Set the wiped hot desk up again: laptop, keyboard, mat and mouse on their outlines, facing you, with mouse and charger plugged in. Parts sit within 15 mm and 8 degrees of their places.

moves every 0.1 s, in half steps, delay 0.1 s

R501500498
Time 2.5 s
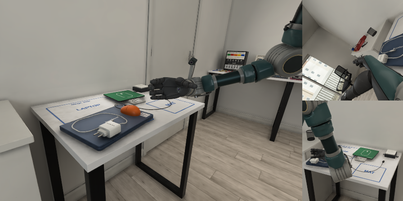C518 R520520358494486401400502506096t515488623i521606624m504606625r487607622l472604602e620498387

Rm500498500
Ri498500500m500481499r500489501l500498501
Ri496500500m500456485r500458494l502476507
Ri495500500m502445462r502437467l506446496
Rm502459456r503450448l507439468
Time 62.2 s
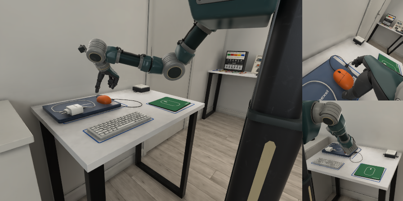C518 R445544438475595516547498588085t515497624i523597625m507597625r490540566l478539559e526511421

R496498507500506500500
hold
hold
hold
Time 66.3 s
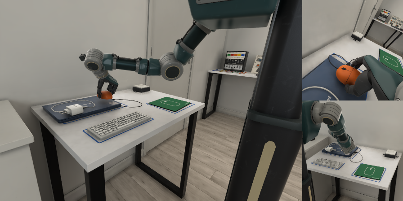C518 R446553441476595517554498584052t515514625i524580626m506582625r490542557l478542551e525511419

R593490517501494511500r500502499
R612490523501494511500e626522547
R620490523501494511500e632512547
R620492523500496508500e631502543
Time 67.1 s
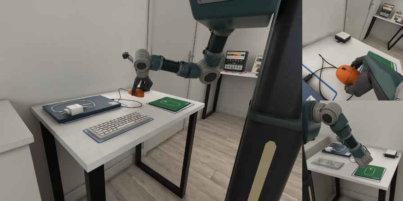C518 R492550450466592517550503587052t515514624i525580626m506582625r490543555l478542551e576514434

R608506521502504492500e596466520
R606510521501504490500e593458517
R608514521501504490500e593450517
R607514519500504492500e591442518
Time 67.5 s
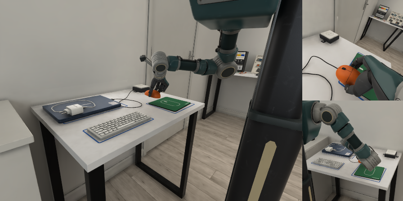C518 R511552454471594518552500585052t515514624i525580626m506582625r490543555l478542551e591509436

R603516518498502491500t504517498i497484498
R585516517
R565518513
R544526507
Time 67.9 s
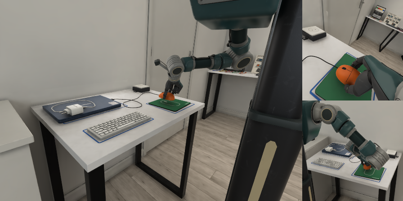C518 R532556458475595517553498585052t517514625i523580626m506582625r490543555l478542551e610495440

R528530504501502498500
R515530500
R506522500t502513498i499487498
R502512499t501504500i500496500
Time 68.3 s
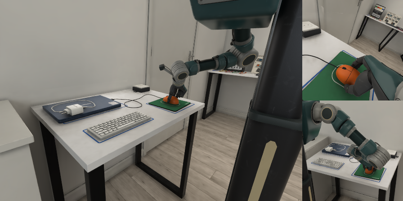C518 R536561459476595518553498584052t517514625i523580626m506582625r490543555l478542551e612494439

R501504498t500499500i500501500m500501500
Rt500499500i500501500m500502500
Rt500498500i500502500m500503500
Rt500498500i500502500m500503500
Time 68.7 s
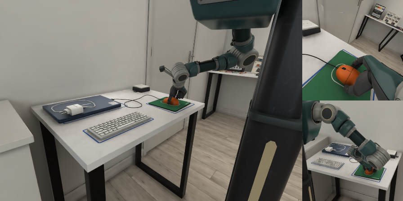C518 R536562459476595518553498584056t517512625i523582626m506584625r490543555l478542551e612494438

Rt500494500i500505500m500506500r500499501l500499501
Rt499489500i500510500m500510501r500499502
Rt499489500i500510500r500498506l501498505
Rt499493500i500506499m500504500r500499504l501499504
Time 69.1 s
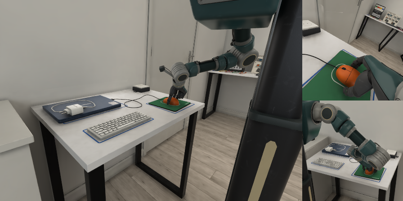C518 R536562459476595518554498584075t516502625i523592626m506593626r490542558l478541553e612494438

Rr500498507l501499506
Rr500499505
Rr500499504l500499504
Rr500500502
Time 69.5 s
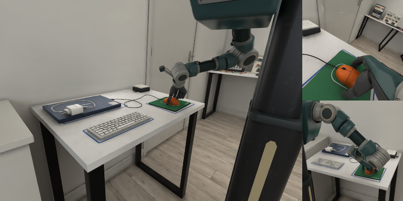C518 R536562459476595518554498584079t515499625i523594625m506594625r490540565l479539559e612494438

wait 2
R499480498500498500500
R497460497t500501500i500499500m500499500e503478518
R484442489500494500500t500503500i500497500m500498500l501500499e496480522
R466438480502488499500t500501500i500499500m500499500l501500500e485496516
